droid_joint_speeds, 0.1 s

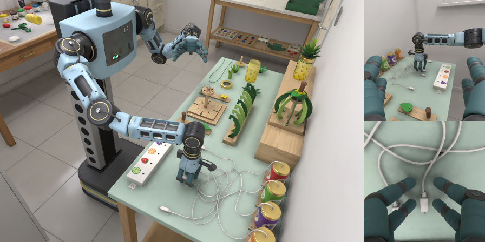R joints 61 27 -49 54 -126 93 -72, 605 -283 23, 1 -1 -100, -4 -100 1, 23, tips 19 -19 131, 19 20 131, -19 20 131, -19 -20 131. L joints 2 27 8 138 -87 65 -126, 407 95 299, 38 -92 -7, -92 -38 -6, 112, tips 19 66 131, 19 -66 131, -19 -66 131, -19 66 131. Torso joints 681. Base. Camera 783 -818 794, -29 69 -66, 89 44 7

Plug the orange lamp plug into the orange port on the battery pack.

[-0.01, -0.03, -0.02, -0.05, -0.01, -0.05, -0.01, 0.88, 0.000, 0.014, 0.000, 0.000, -0.012, 0.000, 0.000, -0.012, 0.000, 0.000, 0.012, 0.000, 0.00, 0.00, 0.00, 0.00, 0.00, 0.00, 0.00, 0.00, 0.000, 0.000, 0.000, 0.000, 0.000, 0.000, 0.000, 0.000, 0.000, 0.000, 0.000, 0.000, 0.000, 0.000, 0.000, 0.00]
